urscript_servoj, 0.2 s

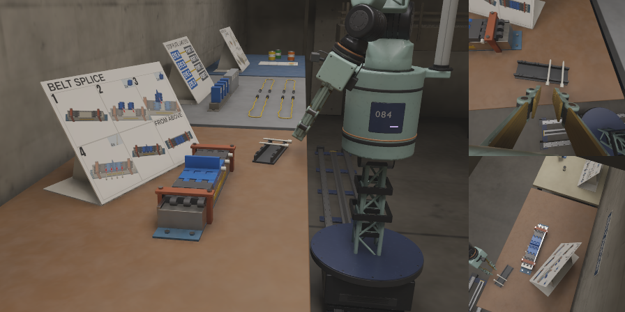R joints 17 41 128 106 -28 156, 571 -318 79, -8 -44 -89, -98 19 0, 32. Torso joints 221. Base. Camera 1860 -328 433, -94 -14 -32, -15 99 0
servoj([0.2882, 0.7075, 2.2357, 1.8547, -0.4827, 2.7152])
rq_move(209)
set_torso([0.221])
set_base([0.000, 0.000, 0.0000])

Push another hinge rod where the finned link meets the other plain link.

servoj([0.2926, 0.7187, 2.2323, 1.8455, -0.4804, 2.7228])
set_base([0.000, 0.000, -0.0001])
